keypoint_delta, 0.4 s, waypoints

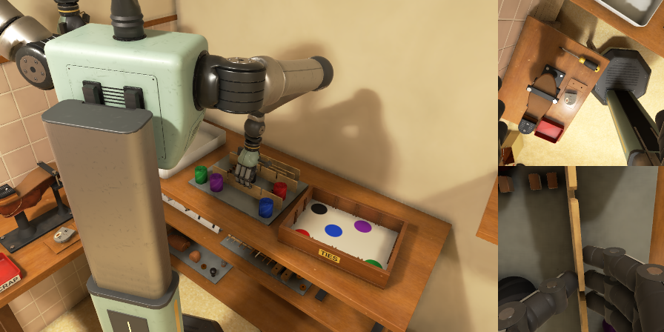R 24 886 1137, -9 99 -12, -59 -14 -80, 2, tips 0 -11 145, 23 9 146, 0 9 146, -23 9 146. L -536 444 1188, 0 100 0, 98 0 -22, 126, tips 0 76 145, 23 -74 147, 0 -74 147, -23 -74 147. Base. Camera 951, 2 58 81, 100 -4 0

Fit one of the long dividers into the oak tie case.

R500490500498500497503501504t500530480i500483492m500483492r500483492 L500500500500500500500500500 B500500500
